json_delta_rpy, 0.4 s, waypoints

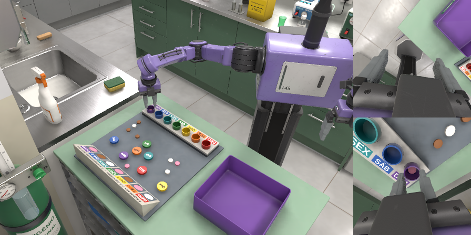R 160 -635 965, -1 0 -100, 42 -91 0, 30. L 487 44 1206, 0 0 -100, 0 -100 0, 94. Base. Camera 1191 -340 1845, -73 -12 -67, -17 98 1

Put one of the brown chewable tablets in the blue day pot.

{"right": {"position": {"x": 59.4, "y": -36.7, "z": -6.6}, "rotation": {"roll": -0.4, "pitch": 0.0, "yaw": -20.0}}, "left": {"position": {"x": 0.0, "y": 0.1, "z": 0.0}}, "base": {"forward": 0.2, "left": 0.0, "turn_left": 0.0}}
